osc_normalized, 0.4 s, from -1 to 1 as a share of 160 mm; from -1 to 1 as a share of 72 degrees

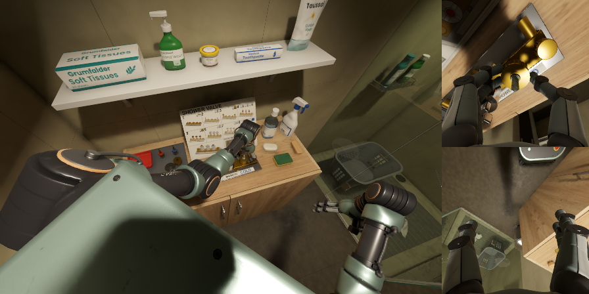R 462 -258 1013, 0 0 -100, 0 100 0, 126, tips 0 -75 146, 12 74 147, -12 74 147. L 575 178 913, 0 0 -100, 9 -100 0, 40, tips 0 30 145, 12 -27 146, -12 -28 146. Base. Head 32 54. Camera 117 38 1661, 50 31 -81, 53 -85 0

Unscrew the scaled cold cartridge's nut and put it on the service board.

[0.000, 0.000, 0.000, 0.000, 0.000, 0.000, -1.00, 0.000, 0.000, 0.000, 0.000, 0.000, 0.000, 0.000, 0.000, 0.000, 0.000, 0.000, -0.002, 0.000, 0.001, -0.134, 0.31, 0.000, 0.021, 0.004, 0.000, -0.017, 0.003, 0.000, -0.020, 0.003, 0.000, 0.000, 0.000, 0.000, 0.000]
